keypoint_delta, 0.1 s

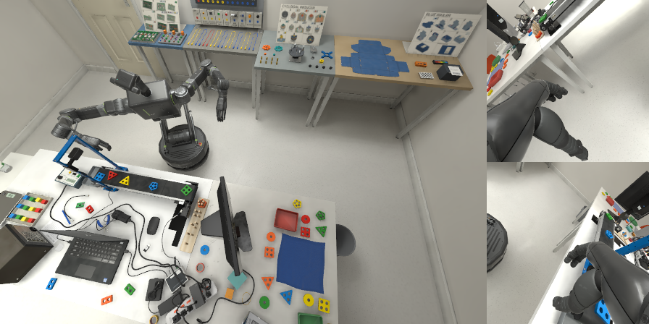R -969 1014 662, 1 100 0, 99 -1 -12, 64, tips 15 7 124, 24 87 125, 6 87 125, -10 40 66, -21 39 60. L -211 1089 1001, 0 100 -1, 21 1 98, 96, tips 15 12 123, 21 -106 124, 4 -106 125, -13 -107 122, -28 -104 102. Base. Camera 1163, -3 88 47, 100 3 0

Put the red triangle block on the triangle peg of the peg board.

R463498469493499496502500503t500500500i500500500m500500500r500500500l500500500 L500500500500500500500500500 B500500500
